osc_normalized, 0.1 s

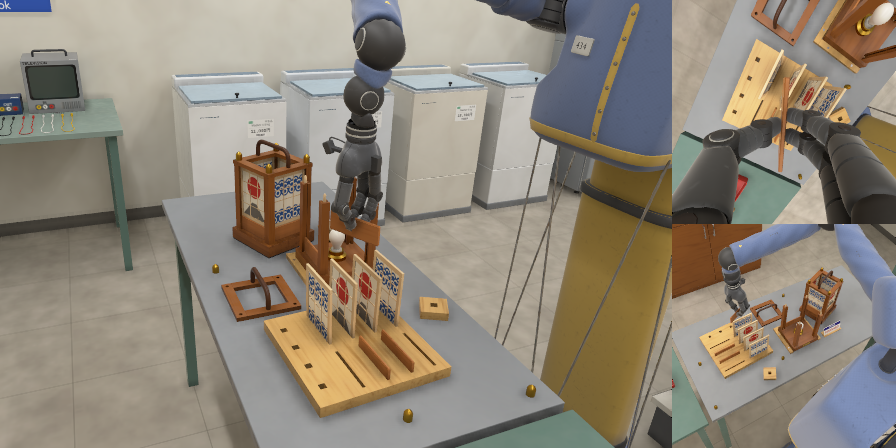R 796 -1 1119, -2 -7 -100, -92 -40 4, 0, tips 0 -13 175, 15 10 178, -15 10 178. Base. Camera 1362 958 1620, -43 -80 -42, -89 46 4

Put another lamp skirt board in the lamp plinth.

[-0.077, -0.152, 0.022, 0.006, 0.001, 0.163, 1.00, 0.000, 0.000, 0.000, 0.000, 0.000, 0.000, 0.000, 0.000, 0.000, 0.000, 0.000, 0.000]
